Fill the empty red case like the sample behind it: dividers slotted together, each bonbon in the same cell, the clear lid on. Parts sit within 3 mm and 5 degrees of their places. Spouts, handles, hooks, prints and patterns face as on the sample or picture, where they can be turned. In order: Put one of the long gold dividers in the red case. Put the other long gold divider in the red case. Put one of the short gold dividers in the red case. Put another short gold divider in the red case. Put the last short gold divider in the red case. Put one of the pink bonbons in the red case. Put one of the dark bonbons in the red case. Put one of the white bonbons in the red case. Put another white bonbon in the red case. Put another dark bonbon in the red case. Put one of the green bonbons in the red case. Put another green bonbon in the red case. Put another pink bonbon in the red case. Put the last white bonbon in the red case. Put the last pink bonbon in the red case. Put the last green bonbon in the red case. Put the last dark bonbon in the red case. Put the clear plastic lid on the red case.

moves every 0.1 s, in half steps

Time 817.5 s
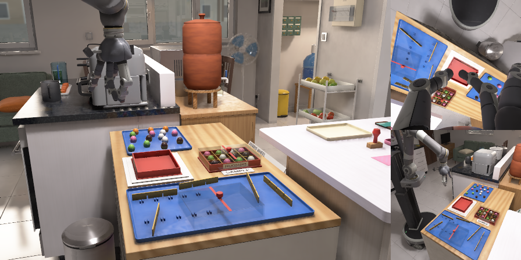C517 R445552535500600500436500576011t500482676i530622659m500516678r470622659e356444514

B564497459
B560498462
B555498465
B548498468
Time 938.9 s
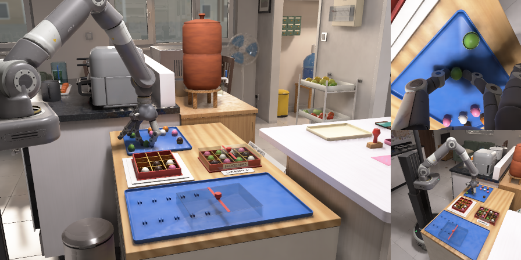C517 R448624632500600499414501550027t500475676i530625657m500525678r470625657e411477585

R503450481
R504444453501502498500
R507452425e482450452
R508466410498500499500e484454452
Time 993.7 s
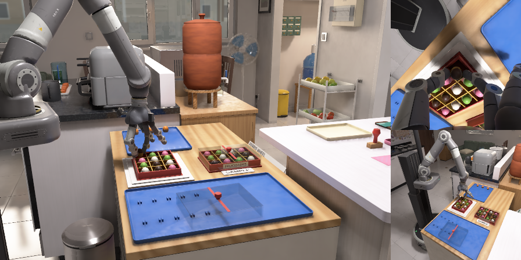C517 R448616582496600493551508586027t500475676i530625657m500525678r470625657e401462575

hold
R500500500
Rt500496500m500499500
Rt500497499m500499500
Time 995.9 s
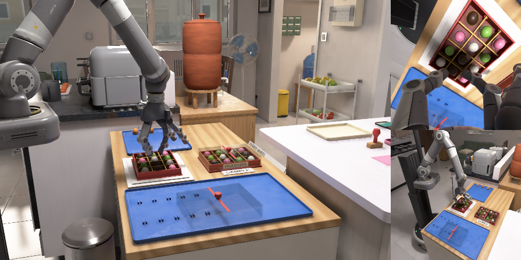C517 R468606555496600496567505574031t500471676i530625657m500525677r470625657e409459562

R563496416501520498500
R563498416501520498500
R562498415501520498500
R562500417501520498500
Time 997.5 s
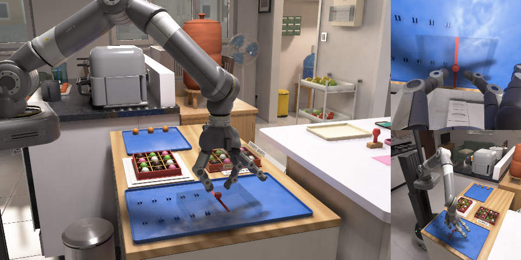C517 R518608488500600500595500532032t500471676i530625657m500527678r470625657e448485532

hold
hold
hold
hold
R497516501e508512506
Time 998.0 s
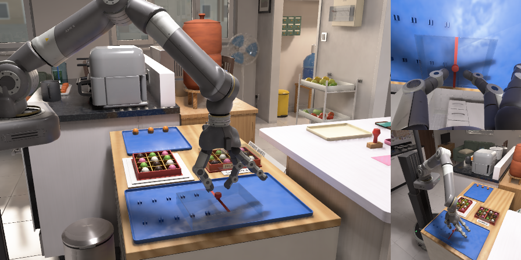C517 R518608489500600500595500532032t500471676i530625657m500527678r470625657e447484532

R497532501
R500534500
R499524497
R498510499
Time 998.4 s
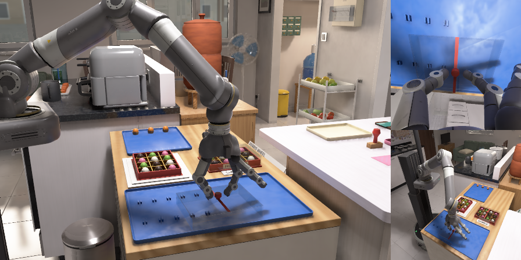C517 R518614489500600500595500532032t500471676i530625657m500527678r470625657e450488532

hold
hold
Rt500508500m500493500
R500500500t500502500i500499501m500497500r500499501
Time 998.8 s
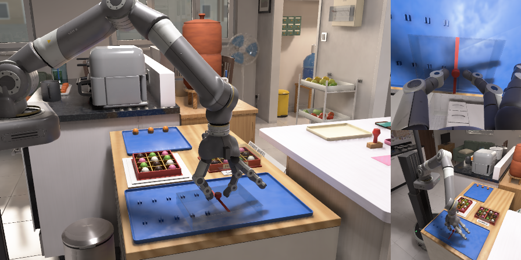C517 R518614489500600500595500532027t500474676i530625657m500524678r470625657e450488532

Rt500509498i500496504m500486496r500496504
Rt500504500i500499500m500496500r500499500
Rm500497501
Rt500501500m500499500
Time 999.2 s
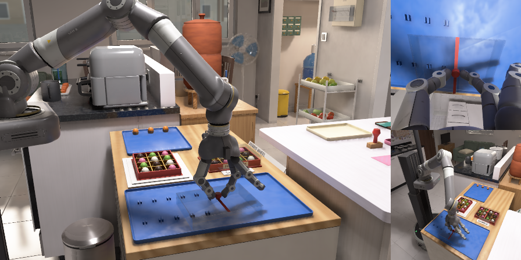C517 R518614489500600500595500532018t500478675i530620661m500519678r470620661e450488532

Rt500509496i500501499m500484493r500501499
Rt500517492i500498501m500472486r500498501
Rt500520491i500495504m500469484r500495504
Rt500521491i500494505m500469484r500494505
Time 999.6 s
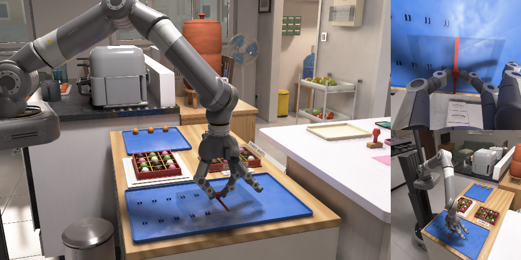C517 R518615489500600500595500532013t500480674i530613667m500516676r470613667e450488532

Ri500496503m500469485r500496503
Ri500497502r500497502
R497484505500498500500t500515494i500497502m500476489r500497502
R491458513500496500500t500509497i500496503m500484494r500496503
R481446528500488500500t500507498m500487495
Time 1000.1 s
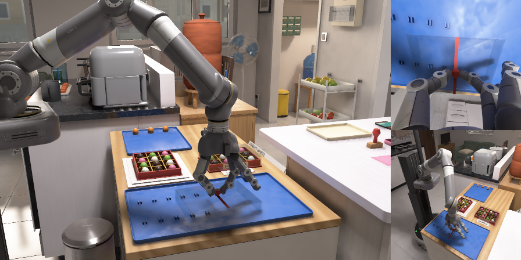C517 R517611490500600500594500533013t500480674i530609670m500516676r470609670e448485533

R467452546500474500500t500509497i500498501m500485494r500498501
R461466559500466500500t500512496m500482492
R458476564498464499500t500514494i500502498m500478490r500502498
R456484563498464499500t500516493m500475488
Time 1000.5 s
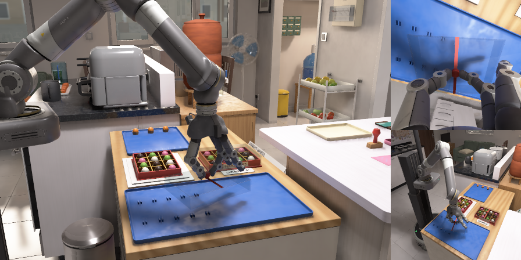C517 R510603500501600500586499551014t500479675i530603674m500516677r470603674e438473537

R456488563500464500500t500518492m500472486
R457492561499464502500t500520492m500469484
R458494564499464502500e465472520
R456496565502464501500t500521491m500468483e463474519
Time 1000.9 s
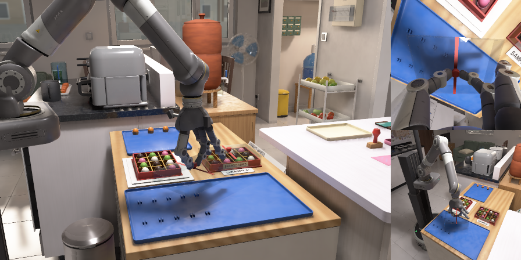C517 R501601514502600500568499573013t500480675i530602674m500516676r470602674e429465541

R456496565502464501500e464474513
R456498563500464500500
R458498564500464500500
R456500563500464500500
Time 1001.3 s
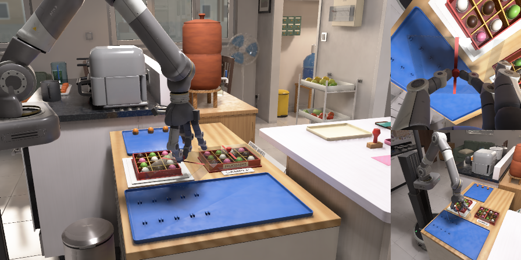C517 R491600528502600500546499589013t500480675i530601674m500516676r470601674e421460544

R456500565500464500500
R456500563502464501500
R456500563502464501500
R456500563503464499500
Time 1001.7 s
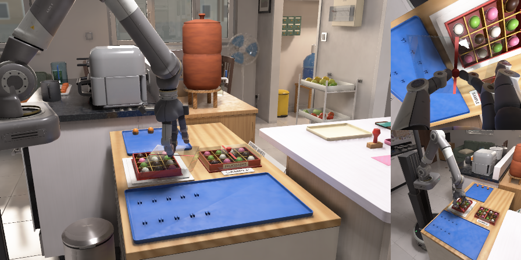C517 R480600544502600501516498599013t500480675i530601674m500516676r470601674e415456545

R456500565500464500500
R456500563500464500500
R456502565502464501500e477492515
R459504562503468499500
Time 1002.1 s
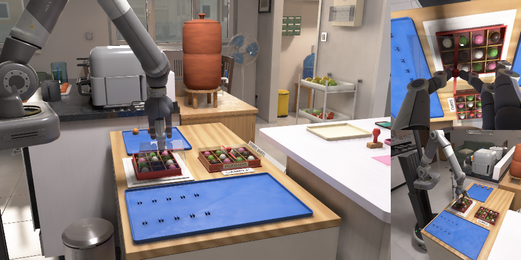C517 R470601558502600503488498599013t500480675i530601674m500516676r470601674e409454548

R457508561502474501500
R469508547500484500500
R485504521500494500500
hold
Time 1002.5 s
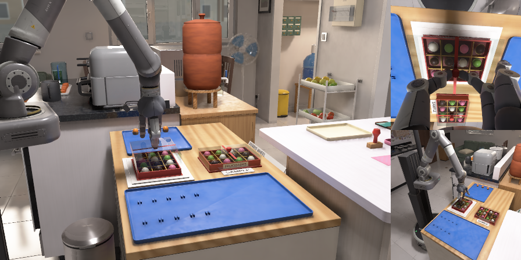C517 R464602568502600503475498597013t500480675i530601674m500516676r470601674e406453550

R501498498
hold
hold
R500506500499502497500
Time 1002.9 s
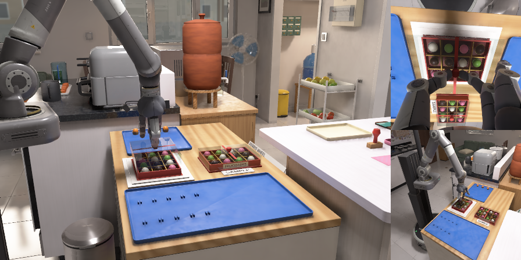C517 R464602568502600503475497597013t500480675i530601674m500516676r470601674e407453550

R500512500501502494500
R499514502500500496500
R500510500
R503506504
